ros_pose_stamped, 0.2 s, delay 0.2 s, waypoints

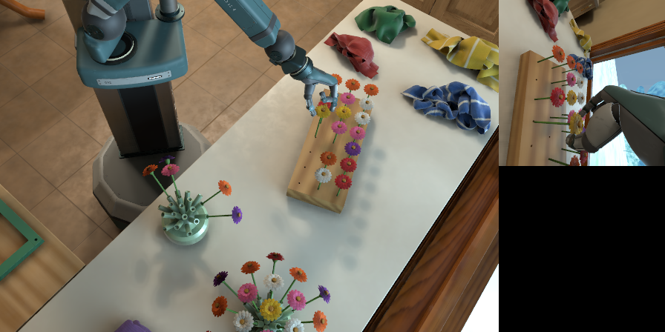R 344 555 186, 49 7 -87, -13 99 0, 25, tips 15 18 124, 15 73 125, 6 44 69. Base. Camera 1047 192 1177, -49 11 -87, 18 98 3
pose: {position: {x: 0.3440, y: 0.5547, z: 0.1861}, orientation: {x: -0.062, y: 0.964, z: 0.018, w: 0.257}}
gripper: {position: 0.0247}
thumb: {thumb_x: 0.0152, thumb_y: 0.0184, thumb_z: 0.1239}
index: {index_x: 0.0150, index_y: 0.0727, index_z: 0.1252}
middle: {middle_x: 0.0062, middle_y: 0.0436, middle_z: 0.0686}
base: {forward: 0.0000, left: 0.0000, turn_left: 0.000}

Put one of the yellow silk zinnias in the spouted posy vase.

pose: {position: {x: 0.3742, y: 0.4848, z: 0.2243}, orientation: {x: -0.016, y: 0.967, z: 0.001, w: 0.254}}
gripper: {position: 0.0095}
thumb: {thumb_x: 0.0152, thumb_y: 0.0236, thumb_z: 0.1233}
index: {index_x: 0.0160, index_y: 0.0683, index_z: 0.1244}
middle: {middle_x: 0.0062, middle_y: 0.0436, middle_z: 0.0667}
